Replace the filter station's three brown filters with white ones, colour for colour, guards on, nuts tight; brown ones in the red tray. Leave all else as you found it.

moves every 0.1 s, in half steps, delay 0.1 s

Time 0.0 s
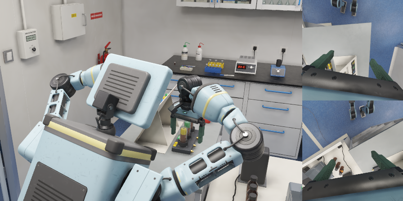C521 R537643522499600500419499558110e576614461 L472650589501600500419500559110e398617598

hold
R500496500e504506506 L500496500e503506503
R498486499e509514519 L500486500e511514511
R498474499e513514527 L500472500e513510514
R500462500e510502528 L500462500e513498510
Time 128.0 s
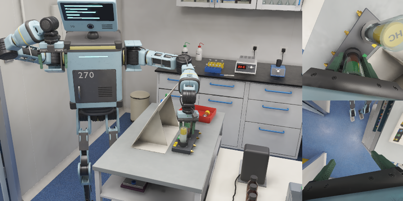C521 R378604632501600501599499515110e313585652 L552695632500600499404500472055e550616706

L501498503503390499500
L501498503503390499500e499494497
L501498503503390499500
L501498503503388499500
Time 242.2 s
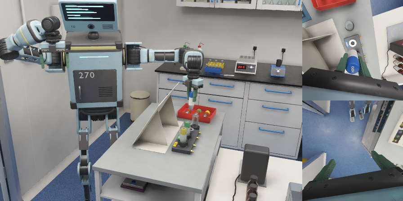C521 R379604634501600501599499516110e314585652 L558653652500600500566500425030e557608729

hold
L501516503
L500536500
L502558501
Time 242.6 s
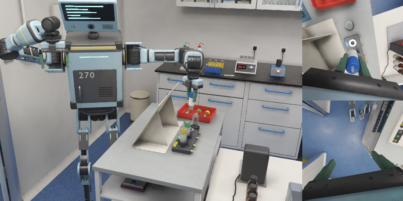C521 R379604634501600500599499516110e314585652 L558654653500600500566500425030e557608729

L503568503
L502568505
L501556503
L501540503
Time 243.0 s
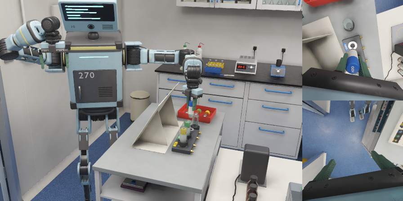C521 R379604634501600500599499516110e314585652 L559670653500600500566500425030e557612730

L499524502
L500510500
hold
hold
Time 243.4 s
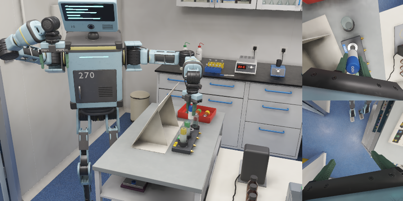C521 R379604634501600500599499516110e314585652 L559674653500600500566500425030e557613730

hold
hold
L499520502
L499540502
L500546500
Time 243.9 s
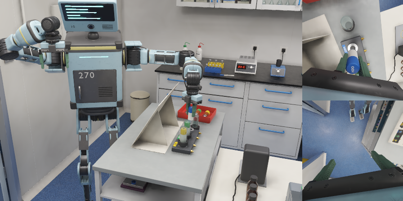C521 R379604634501600501599499516110e314585652 L558679653500600500566500425030e557614730

L500540500
L500532500
L500524500
L500518500
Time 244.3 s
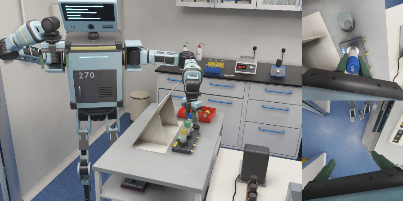C521 R379604634501600500599499516110e314585652 L558686653500600499566500425030e557615729

L499516502
L499512502
L499510502
hold
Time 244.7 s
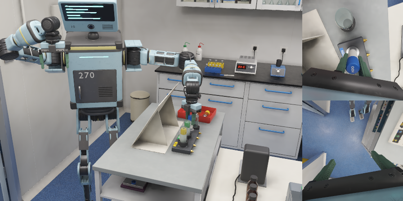C521 R379604634501600500599499516110e314585652 L558689653500600499566499425030e557616729

hold
hold
L500500500502500501518
hold
hold
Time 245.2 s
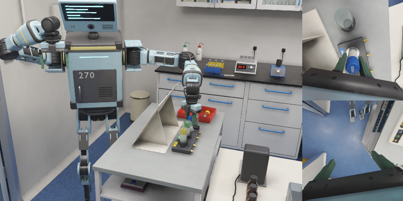C521 R379604634501600500599499516110e314585652 L558690653500600500566500425043e557616728

hold
hold
hold
L500476500
L500448500
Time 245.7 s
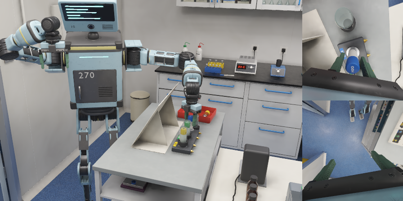C521 R379604634501600501599499516110e314585652 L558689653500600500566500425048e557616728

L502428501
L502422505500500500505
L511438524
L524466547500500500508
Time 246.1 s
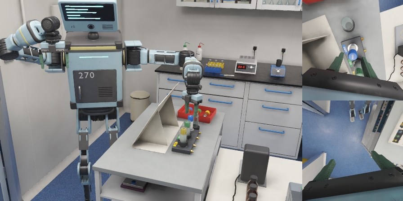C521 R379604634501600501599499516110e314585652 L559672655500600499566500425053e557613733

L535494571
L540514584500500500505
L537536576
L528548557
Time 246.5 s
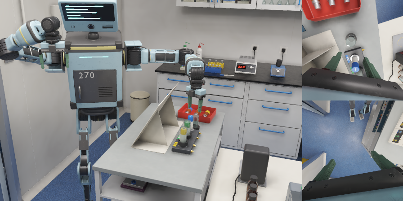C521 R379604634501600501599499516110e314585652 L567673670500600499566499425066e558613745

L515546532
L506534511
L501518503
hold
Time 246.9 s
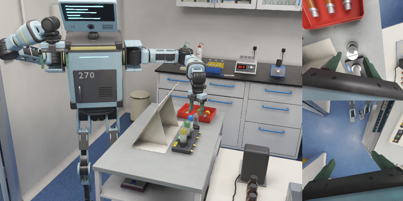C521 R379604634501600501599499516110e314585652 L570682676500600500566500425066e557614751

L500500500
hold
L500500500
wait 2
L500518500
L500538500
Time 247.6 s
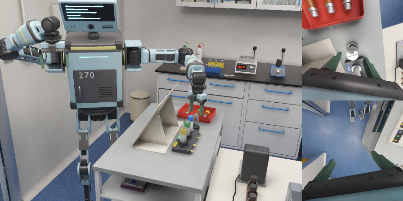C521 R379604634501600500599499516110e314585652 L570683676500600499566499425066e557614751

L500556500
L500566500
L500562500
L499550502
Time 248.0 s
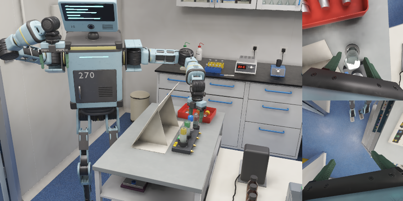C521 R379604634501600501599499516110e314585652 L569696676500600500566500425066e557615748

L500534500
L500522500
hold
hold
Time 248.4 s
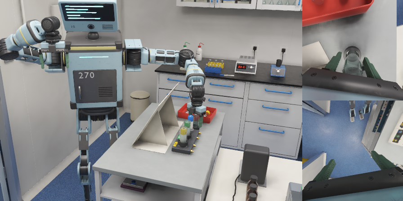C521 R379604634501600500599499516110e314585652 L569702676500600500566500425066e557616746

L500500500
L500500500500500500462
hold
hold
hold
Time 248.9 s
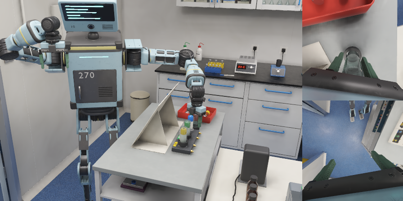C521 R379604634501600500599499516110e314585652 L569702676500600500566500425048e557616746

hold
hold
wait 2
L500478500
L500452500
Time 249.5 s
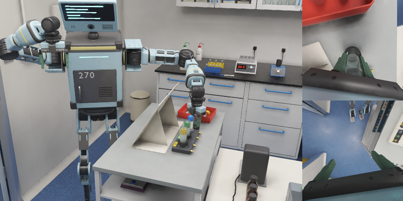C521 R379604634501600501599499516110e314585652 L569701676500600499566500425039e557616746

L500426500
L500410500
L500402500
L499404497
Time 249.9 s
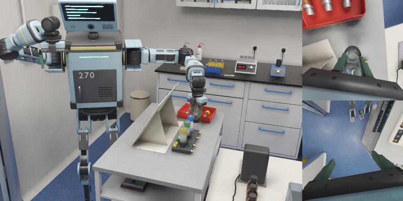C521 R379604634501600500599499516110e314585652 L570685676500600499566499425039e557614750

L498414495
L496424490
L490430476
L482436464
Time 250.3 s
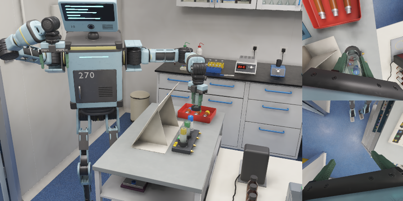C521 R379604634501600500599499516110e314585652 L568665673500600499566500425039e557612750

L475440446
L467448430
L466466425
L469484435e496492433
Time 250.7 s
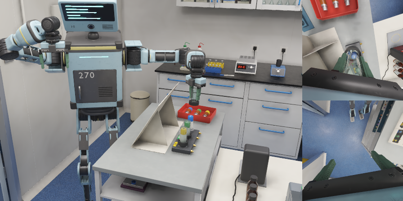C521 R379604634501600500599499516110e314585652 L563654661500600500566500425039e558612740

L479502457
L490512478
L496514494
hold
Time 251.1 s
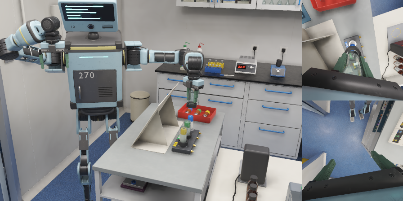C521 R379604634501600500599499516110e314585652 L559655653500600500566500425039e557611730

hold
hold
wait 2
L500522500
L500546500
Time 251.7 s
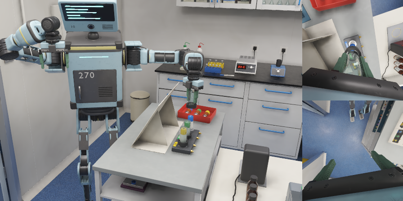C521 R379604634501600500599499516110e314585652 L559655653500600499566500425039e557611730

L500572500
L500588500
L500598500
L500596500
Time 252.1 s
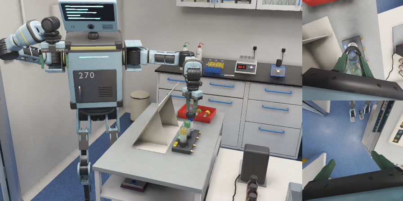C521 R379604634501600501599499516110e314585652 L559672653500600500566500425039e557614731

L499586502
L501568503
L502546501
L500526500
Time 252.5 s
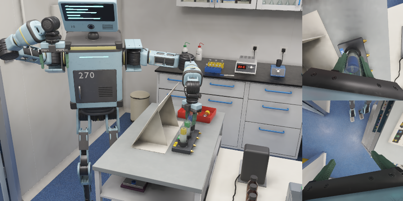C521 R379604634501600500599499516110e314585652 L559690653500600500566500425039e557618729

L498512499
hold
hold
hold
hold
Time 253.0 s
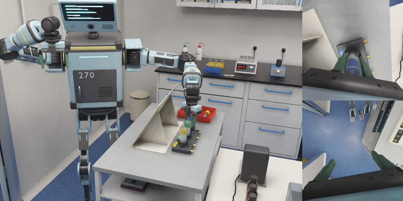C521 R379604634501600501599499516110e314585652 L559692653500600499566499425039e556619729

L500500500
L498496499
L498498499
L500502500
hold
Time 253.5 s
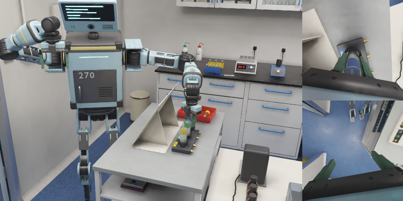C521 R379604634501600500599499516110e314585652 L559692653500600500566500425039e556619729

hold
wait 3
L500502500500500500527
hold
hold
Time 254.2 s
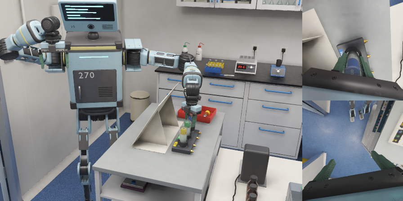C521 R379604634501600500599499516110e314585652 L559692653500600499566499425040e556619729

hold
hold
hold
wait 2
L498510499500470500500
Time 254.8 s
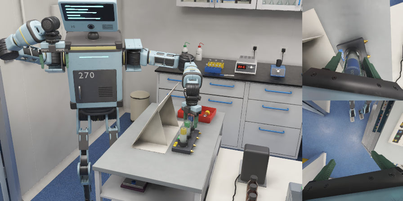C521 R379604634501600500599499516110e314585652 L559692653500600499566500425066e556619729

L498516499500444500480e499498491
L498512499500460500500
L500504500500486500500
hold
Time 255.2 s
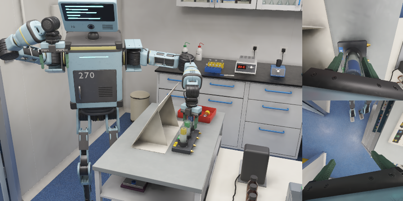C521 R379604634501600501599499516110e314585652 L559694653500600499583500444056e556619728

L500502500500508500500
L500502500500548500500
L500502500502590501500
L500502500502610501500
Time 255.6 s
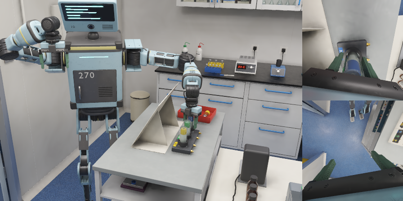C521 R379604634501600500599499516110e314585652 L559694653500600499574500433055e556619728

L500502500500614500500
L499502502501612503500
L499502502501612503500
L499502502500612500500
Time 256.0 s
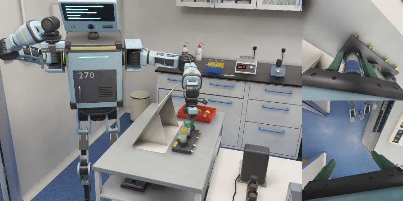C521 R379604634501600501599499516110e314585652 L559694653500600500489500401055e556619728

L499502502500614500500e500494496
L499502502502612501500
L499502502502612501500
L499502502501612503500
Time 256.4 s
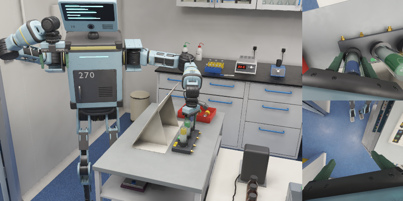C521 R379604634501600500599499516110e314585652 L559694653500600500425500434055e556619728

R500500500 L499502502501612503500
L499502502502614501500
L499502502501614503500
L499502502501612503500
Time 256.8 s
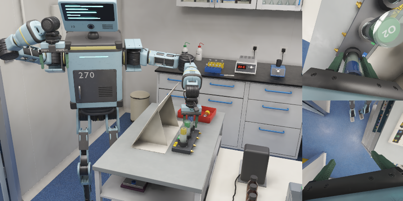C521 R379604634501600501599499516110e314585652 L559694653500600500401501514055e556619728

L499502502501612503500e501494498
L499502502501612503500
L499502502501612503500
L499502502502614501500
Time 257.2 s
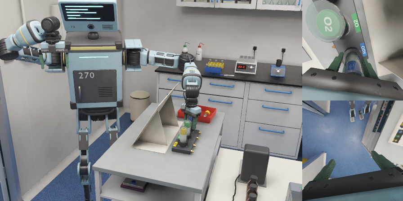C521 R379604634501600501599499516110e314585652 L559694653501600499445501584055e556619728

L499502502502614501500
L499502502502612501500
L499502502502612501500
L500502500502608501500
